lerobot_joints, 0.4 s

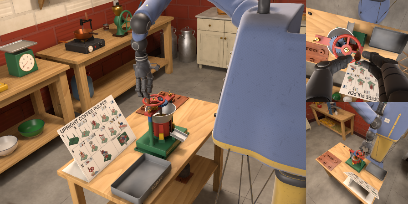R joints 118 24 -119 124 -68 14 88, 599 -91 360, -2 -10 -99, -12 99 -10, 25, tips 0 -24 176, 15 23 178, -15 23 178. Torso joints 801. Base. Camera -177 1094 1057, 47 -75 -47, -86 -50 -6
{"j1.pos": 118.4, "j2.pos": 24.4, "j3.pos": -118.9, "j4.pos": 124.2, "j5.pos": -68.3, "j6.pos": 14.2, "j7.pos": 88.0, "grip.pos": 16, "thumb_x.pos": 0.0, "thumb_y.pos": -24.4, "thumb_z.pos": 176.3, "index_x.pos": 15.2, "index_y.pos": 23.0, "index_z.pos": 178.2, "middle_x.pos": -15.2, "middle_y.pos": 23.4, "middle_z.pos": 178.1, "t1.pos": 801.4, "forward.pos": 0.0, "left.pos": 0.0, "turn_left.pos": 0.0}

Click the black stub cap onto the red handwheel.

{"j1.pos": 119.6, "j2.pos": 24.3, "j3.pos": -119.0, "j4.pos": 124.1, "j5.pos": -68.1, "j6.pos": 15.4, "j7.pos": 88.0, "grip.pos": 16, "thumb_x.pos": 0.0, "thumb_y.pos": -24.4, "thumb_z.pos": 176.4, "index_x.pos": 15.2, "index_y.pos": 22.8, "index_z.pos": 178.3, "middle_x.pos": -15.2, "middle_y.pos": 23.6, "middle_z.pos": 178.2, "t1.pos": 799.6, "forward.pos": 0.0, "left.pos": 0.0, "turn_left.pos": 0.0}
